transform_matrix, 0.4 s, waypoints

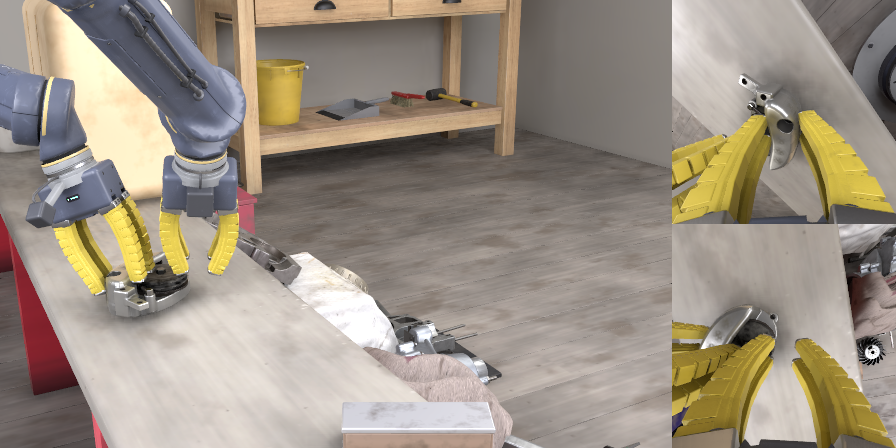R 517 -93 47, -11 30 -95, 99 11 -8, 24. L 421 -115 35, 33 -3 -94, -92 19 -33, 36. Camera 661 -1144 441, 4 95 -31, 100 -4 -2
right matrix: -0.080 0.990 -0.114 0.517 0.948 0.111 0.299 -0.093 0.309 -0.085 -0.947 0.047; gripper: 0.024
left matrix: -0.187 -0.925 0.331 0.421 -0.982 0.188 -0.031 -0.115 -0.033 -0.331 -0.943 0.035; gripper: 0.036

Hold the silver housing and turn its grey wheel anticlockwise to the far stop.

right matrix: -0.331 0.941 -0.072 0.512 0.891 0.337 0.305 -0.072 0.311 0.037 -0.950 0.050; gripper: 0.023
left matrix: -0.193 -0.922 0.336 0.420 -0.980 0.194 -0.033 -0.115 -0.035 -0.336 -0.941 0.033; gripper: 0.027
